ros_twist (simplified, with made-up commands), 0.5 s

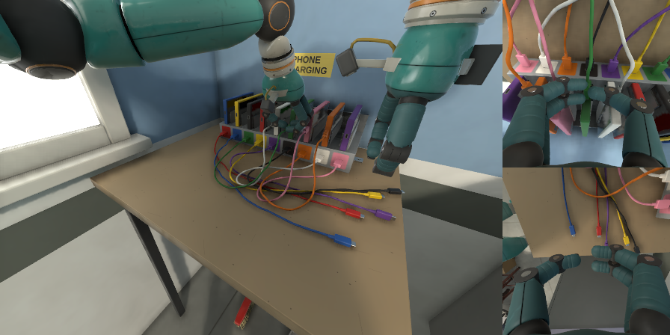R 449 -8 126, 0 0 -100, 100 -7 0, 14, tips 0 -16 129, 12 15 130, -12 15 130. L 618 171 90, 41 -9 -91, 10 99 -5, 1, tips 0 11 130, 12 -7 131, -12 -8 131. Base. Head 29 32. Camera 185 43 253, 74 40 -53, 48 -88 0

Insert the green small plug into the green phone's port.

right_twist: {linear: {x: 0.000, y: 0.000, z: 0.000}, angular: {x: 0.00, y: 0.00, z: 0.00}}
right_gripper: {position: 0.014}
right_thumb: {thumb_x: 0.000, thumb_y: 0.000, thumb_z: 0.000}
right_index: {index_x: 0.000, index_y: 0.000, index_z: 0.000}
right_middle: {middle_x: 0.000, middle_y: 0.000, middle_z: 0.000}
left_twist: {linear: {x: 0.002, y: 0.000, z: 0.000}, angular: {x: -0.01, y: -0.01, z: 0.01}}
left_gripper: {position: 0.000}
left_thumb: {thumb_x: 0.000, thumb_y: 0.000, thumb_z: 0.000}
left_index: {index_x: 0.000, index_y: 0.000, index_z: 0.000}
left_middle: {middle_x: 0.000, middle_y: 0.000, middle_z: 0.000}
cmd_vel: {linear: {x: 0.000, y: 0.000}, angular: {z: 0.000}}
head: {pan: 0.00, tilt: 0.00}
